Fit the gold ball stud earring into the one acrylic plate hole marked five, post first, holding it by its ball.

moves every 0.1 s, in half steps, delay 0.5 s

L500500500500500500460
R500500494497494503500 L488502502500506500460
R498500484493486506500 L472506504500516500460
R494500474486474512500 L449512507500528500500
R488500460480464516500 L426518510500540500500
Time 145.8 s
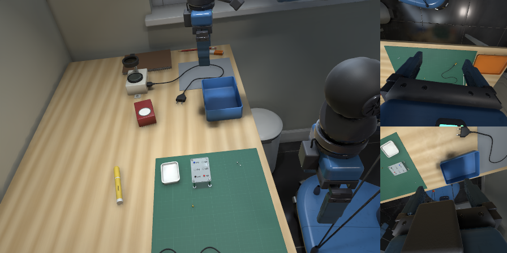C543 R501605426500600500507500600094e578566436 L547620321500600500493500400094e622585335

R490500452478458521500 L413518516500548500460
R489500448477456525500 L407514520499552502460
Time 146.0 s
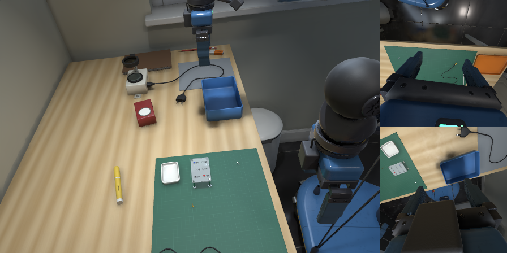C543 R501606426500600500506500600094e578566436 L547620321500600500492500400094e622585335

R488500445475456529500 L407510526501554503468
R489498443476456531500 L408506528502554501500
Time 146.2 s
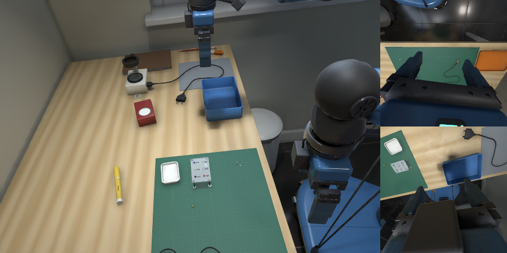C543 R501606424497600496499504600094e579567436 L543621322500600500484500401092e619585334

R489496443477458534500 L411502532500554500500
R489496443476462536500 L414498533499554502500
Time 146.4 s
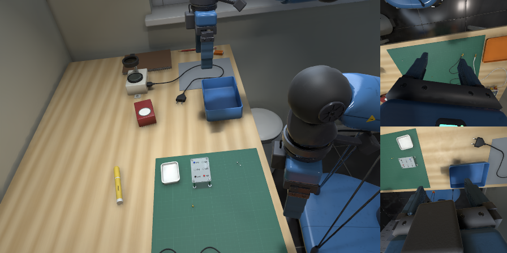C543 R499606419491599487484511598094e580568436 L534624323501600500468500405063e613584333

R490496442477464538500 L419494538501554503500
R489496439478466541500 L422490541501554503500
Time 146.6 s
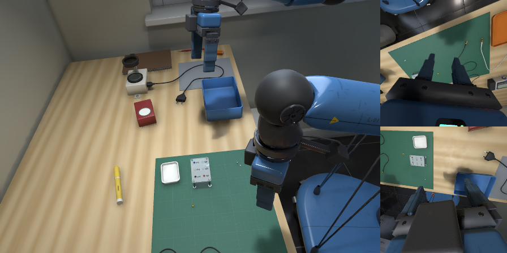C543 R498606412483595473462518590094e584571437 L521626326500600500445500416027e599581333

R488496441478472541500 L428488541499550502500
R488494445480478542500 L441486538499544502500
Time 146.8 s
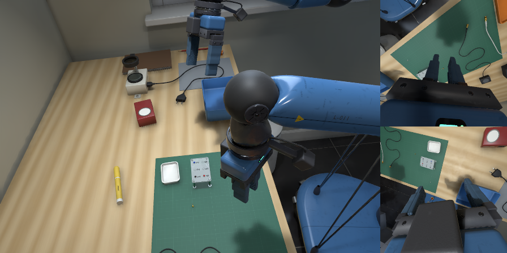C543 R497605407478591465449520584094e586572437 L513626329501600500433501426024e594580333

R492496458486484533500 L457488530500534500500
R496496472491490522500 L474490520500522500500
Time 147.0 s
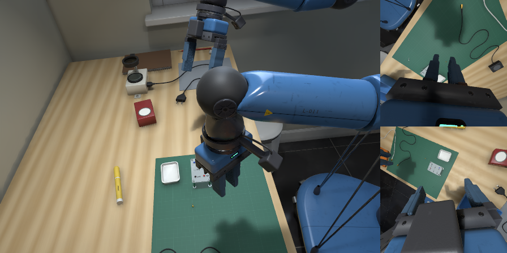C543 R495605400472584454435518574094e589573437 L504626333501600500419500441024e585576334

R500498485495494513500 L487494510501512503500
R500500494
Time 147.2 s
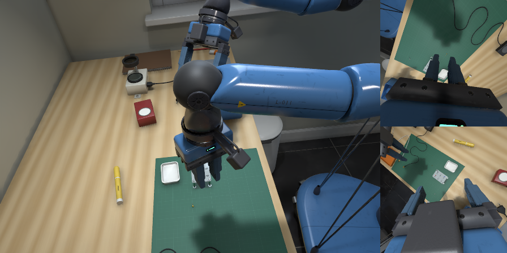C543 R494605394466575444424513563094e592575437 L495625337500600500409500459024e577571336

hold
hold
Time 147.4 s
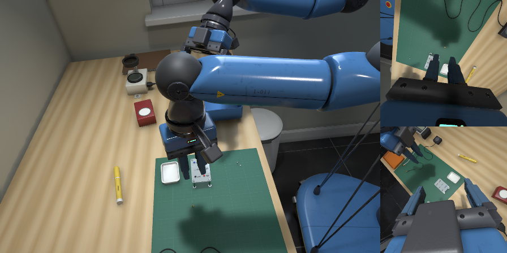C543 R492604387459564435417503556094e595577437 L489623342501600500403501476024e568565338

hold
R500504500 L500504500
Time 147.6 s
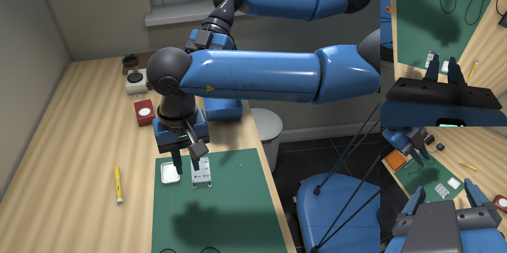C543 R492604386458561433416500554094e596577437 L487623343500600500402500481024e567564339

R500514500e502516501 L500514500e497514501
R502530501e502534501 L500530500e497532501
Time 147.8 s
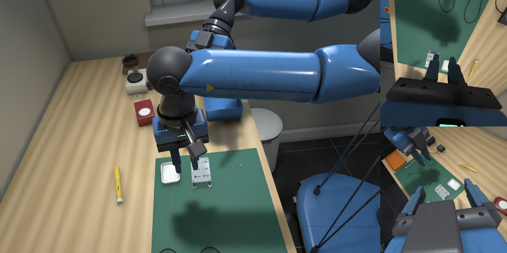C543 R492604385457560433415500553094e596577437 L487623343499600500402500482024e567564339

R502542501e502544501 L500542500e500542500
R500550500e502542501 L500550500e500540500
R500548500e500540500 L500548500e500538500
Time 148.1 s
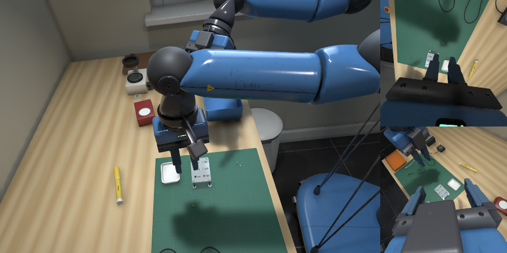C543 R492604385457560433415500553094e596577437 L487623343499600500402499482024e567564339

R500540500e500540500 L500540500e498538499
R500538500e500540500 L502538501e498540499
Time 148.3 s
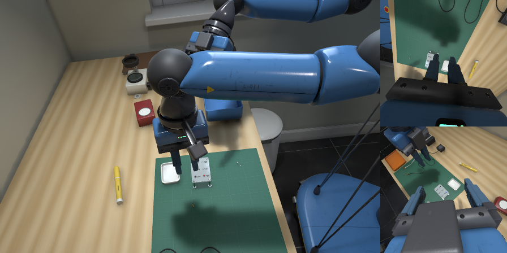C543 R492605385457560433415500553094e596578437 L487624343500600500402500482024e567565339

R500538500e500540500 L502538501e500540500
R500538500e500540500 L502538501e500538500
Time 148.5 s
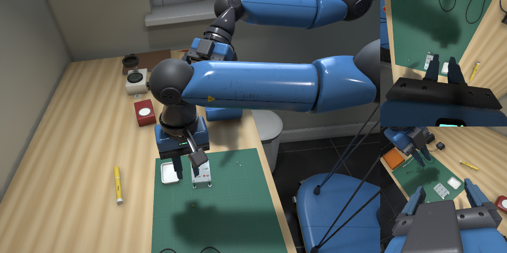C543 R492612385457560433416500553094e596585437 L487630343500600500402500482024e567572339

R500536500e500540500 L500538500e498538499
R500536500e500540500 L500538500e498538499
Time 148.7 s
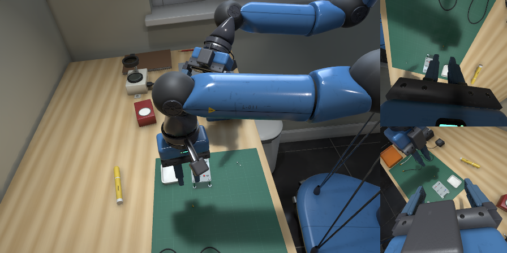C543 R492617385457560433415500553094e596590437 L487636343500600500402500482024e567576339

R500534500e500540500 L500534500e498538499
R500524500e500538500 L500524500e500538500
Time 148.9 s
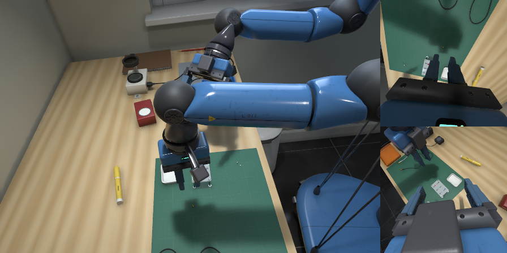C543 R492620385457560433416500553094e596592437 L487639343500600500402500482024e567578339

R500510500e500522500 Le500522500
hold
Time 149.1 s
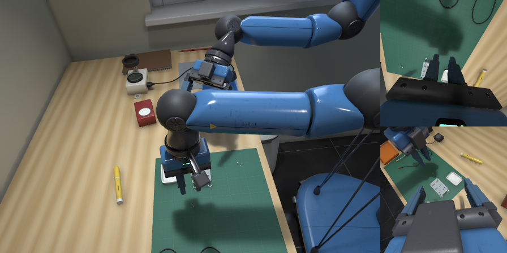C543 R492625385457560433416500553094e596596437 L487643343500600500402500482024e567583339

hold
hold
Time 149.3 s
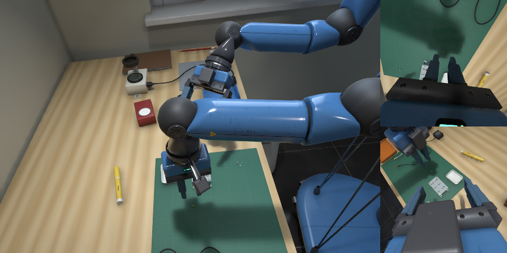C543 R492629385457560433416500553094e596601437 L487648343500600500402500482024e567587339

hold
L502518496
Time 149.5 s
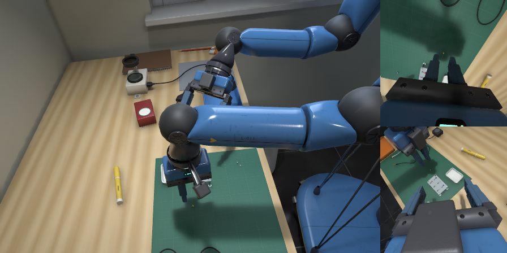C543 R492632385457560433416500554094e596605437 L487651343500600500402500482024e567591339

L501536492501502498500
L501546492501504498500
